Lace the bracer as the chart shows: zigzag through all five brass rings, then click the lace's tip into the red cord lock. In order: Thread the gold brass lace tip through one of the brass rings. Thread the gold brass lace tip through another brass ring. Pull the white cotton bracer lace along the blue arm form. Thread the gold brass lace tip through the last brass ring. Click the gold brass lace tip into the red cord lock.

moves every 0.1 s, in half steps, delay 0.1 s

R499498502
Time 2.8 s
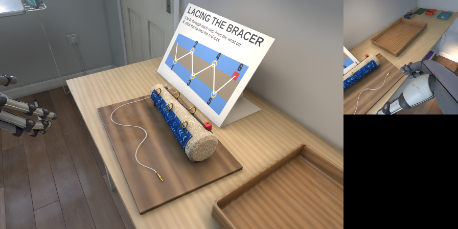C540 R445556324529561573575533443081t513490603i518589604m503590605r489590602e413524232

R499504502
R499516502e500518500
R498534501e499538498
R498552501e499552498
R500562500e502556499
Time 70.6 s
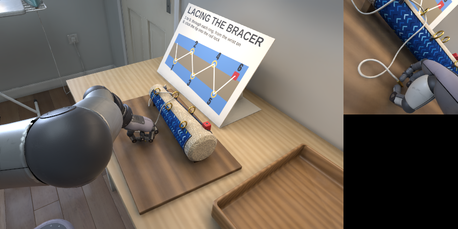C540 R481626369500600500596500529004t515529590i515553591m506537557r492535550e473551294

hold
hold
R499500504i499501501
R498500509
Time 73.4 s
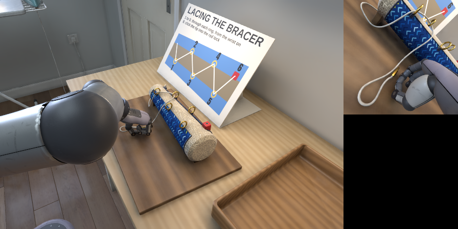C540 R478626376500600500596500529000t515535590i517544591m506536560r492534553e473550302

Rr500500498
R498500501m500500498r500501498
hold
Rt500502499m500501499
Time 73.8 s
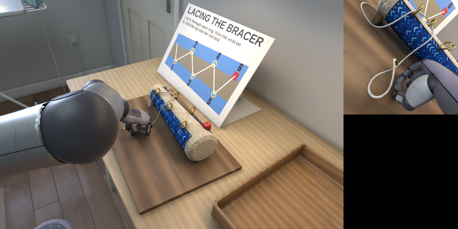C540 R478626376500600500596500529000t515535590i517543591m506536556r492534550e473550302

hold
Rm500500501
hold
Rr500500501
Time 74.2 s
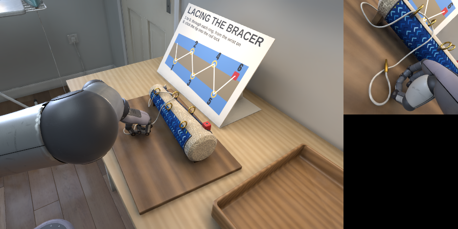C540 R478626376500600500596500529000t515534590i517543591m506537556r492535550e473550302

hold
hold
hold
Rt501501499i500499499
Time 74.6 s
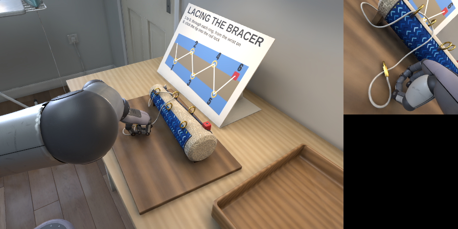C540 R478626376500600500596500529000t515534590i517543591m506537557r492535551e473550302

hold
Rt500501499
Ri500499500
hold
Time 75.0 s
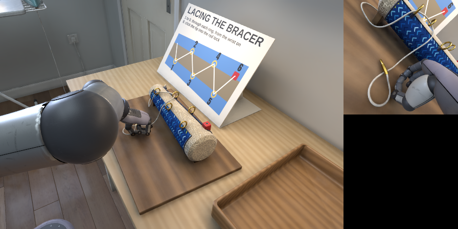C540 R478626376500600500596500529000t515534590i516544591m506537557r492535551e473550302

hold
hold
Rt501502500i500498500
hold
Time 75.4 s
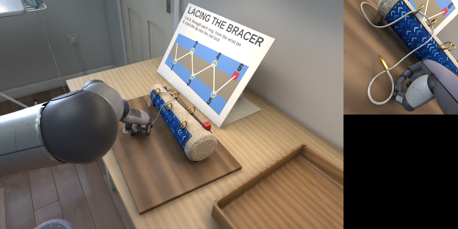C540 R478626376500600500596500529000t515534590i516544591m506537557r492535551e473550302

Rt500502499
hold
hold
hold
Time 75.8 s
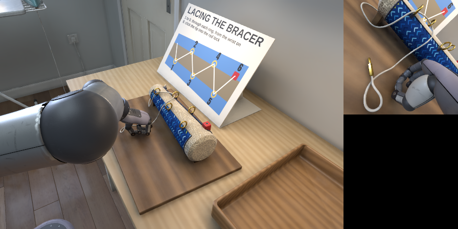C540 R478626376500600500596500529000t514534590i516543591m506537557r492535551e473550302

Ri500499499
hold
hold
hold
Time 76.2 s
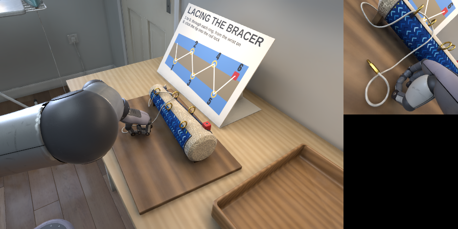C540 R478626376500600500596500529000t514534590i516543591m506537557r492535551e473550302

hold
hold
hold
hold
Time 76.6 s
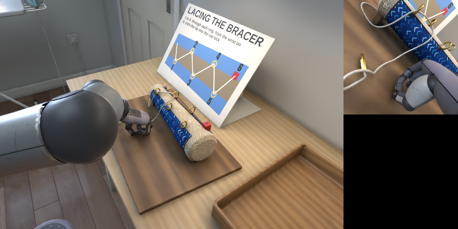C540 R478626376500600500596500529000t514534590i516543591m506537557r492535551e473550302

hold
Ri500499500
Ri500498499r500500499
Rt500503499m500500499
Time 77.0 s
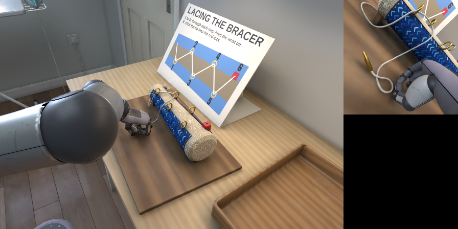C540 R478626376500600500596500529000t514534590i516543591m506537557r492535551e473550302

Rt501503499
hold
hold
hold
